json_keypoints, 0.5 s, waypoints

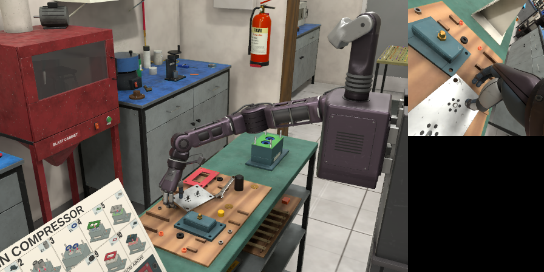R 564 62 40, -3 -24 -97, 13 96 -24, 36, tips 12 15 104, 20 63 105, 6 63 105, -8 34 55, -18 33 49. Base. Camera -14 1079 775, 39 -83 -39, -91 -42 0
{"arm": {"points": [567.3, 90.3, 156.3, 559.9, 35.0, 46.4, 567.4, 88.7, 33.1], "thumb": [12.2, 14.6, 104.0], "index": [19.6, 62.9, 105.0], "middle": [5.5, 63.4, 105.0], "ring": [-8.3, 34.0, 55.2], "little": [-18.2, 33.2, 49.5]}, "base": [0.0, 0.0, 0.000]}

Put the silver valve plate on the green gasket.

{"arm": {"points": [566.8, 90.2, 171.3, 559.4, 34.8, 61.4, 567.0, 88.7, 48.1], "thumb": [12.2, 14.7, 104.0], "index": [19.6, 63.1, 105.0], "middle": [5.6, 63.6, 105.1], "ring": [-8.3, 34.0, 54.7], "little": [-17.8, 33.3, 49.0]}, "base": [0.0, -0.1, 0.000]}
